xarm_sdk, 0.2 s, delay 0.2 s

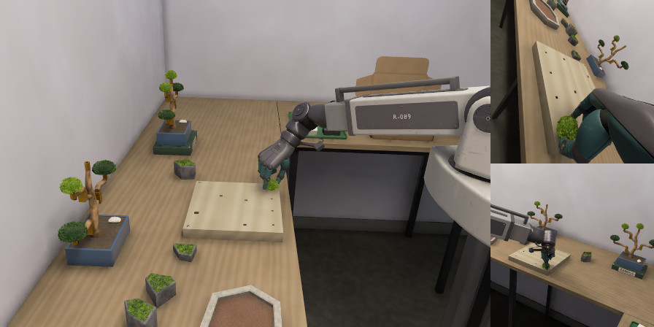R 442 -387 17, 8 -15 -99, 86 52 0, 16, tips 15 21 122, 15 70 123, 6 33 79, -8 30 72, -16 31 62. Base. Camera 687 753 622, -13 -90 -42, -99 13 3
arm.set_servo_cartesian([441.7, -386.9, 17.3, -179.8, 9.7, 121.1])
arm.set_gripper_position(146)
arm.move_thumb(15.2, 20.9, 121.8)
arm.move_index(15.4, 70.4, 123.1)
arm.move_middle(6.4, 33.3, 79.1)
arm.move_ring(-8.2, 29.7, 71.8)
arm.move_little(-16.4, 31.0, 62.2)
base.move(0.0, 0.0, 0.0)

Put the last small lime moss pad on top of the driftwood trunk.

arm.set_servo_cartesian([441.8, -386.7, 24.6, -179.8, 9.7, 121.1])
arm.set_gripper_position(7)
arm.move_thumb(16.2, 33.4, 119.0)
arm.move_index(16.7, 56.6, 120.9)
arm.move_middle(6.5, 31.7, 72.8)
arm.move_ring(-8.1, 28.0, 65.6)
arm.move_little(-16.2, 30.1, 58.5)
base.move(0.0, 0.1, 0.0)
